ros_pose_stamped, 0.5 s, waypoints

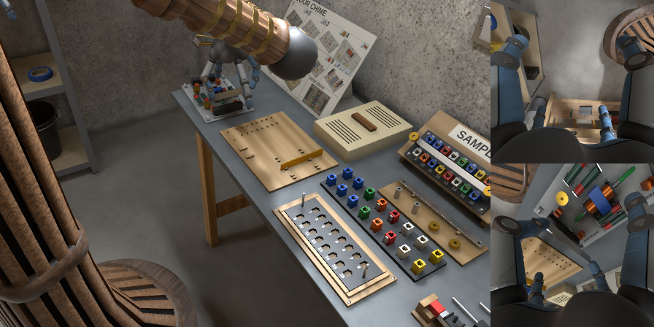R 627 -82 83, -6 -9 -99, 87 -49 0, 120, tips 0 -70 179, 121 0 175, 0 69 179, -121 0 174. L 293 654 277, 0 0 -100, 39 -92 0, 195, tips 0 110 179, 110 0 179, 0 -110 179, -110 0 179. Base. Camera -300 -780 788, 61 43 -66, 57 -82 0
right_pose: {position: {x: 0.6269, y: -0.0823, z: 0.0833}, orientation: {x: 0.861, y: 0.506, z: -0.047, w: 0.025}}
right_gripper: {position: 0.1196}
right_thumb: {thumb_x: 0.0000, thumb_y: -0.0698, thumb_z: 0.1788}
right_index: {index_x: 0.1213, index_y: 0.0004, index_z: 0.1745}
right_middle: {middle_x: -0.0003, middle_y: 0.0695, middle_z: 0.1789}
right_ring: {ring_x: -0.1210, ring_y: 0.0002, ring_z: 0.1744}
left_pose: {position: {x: 0.2930, y: 0.6541, z: 0.2769}, orientation: {x: -0.980, y: -0.197, z: 0.001, w: 0.002}}
left_gripper: {position: 0.1954}
left_thumb: {thumb_x: 0.0000, thumb_y: 0.1098, thumb_z: 0.1788}
left_index: {index_x: 0.1098, index_y: 0.0000, index_z: 0.1788}
left_middle: {middle_x: 0.0000, middle_y: -0.1098, middle_z: 0.1788}
left_ring: {ring_x: -0.1098, ring_y: 0.0000, ring_z: 0.1788}
base: {forward: 0.0000, left: 0.0000, turn_left: 0.000}

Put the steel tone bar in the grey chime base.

right_pose: {position: {x: 0.6777, y: 0.0471, z: 0.0801}, orientation: {x: 0.863, y: 0.503, z: -0.039, w: 0.024}}
right_gripper: {position: 0.1048}
right_thumb: {thumb_x: 0.0000, thumb_y: -0.0648, thumb_z: 0.1782}
right_index: {index_x: 0.1210, index_y: 0.0004, index_z: 0.1747}
right_middle: {middle_x: -0.0002, middle_y: 0.0608, middle_z: 0.1780}
right_ring: {ring_x: -0.1213, ring_y: 0.0002, ring_z: 0.1737}
left_pose: {position: {x: 0.2930, y: 0.6545, z: 0.2766}, orientation: {x: -0.980, y: -0.197, z: 0.000, w: 0.002}}
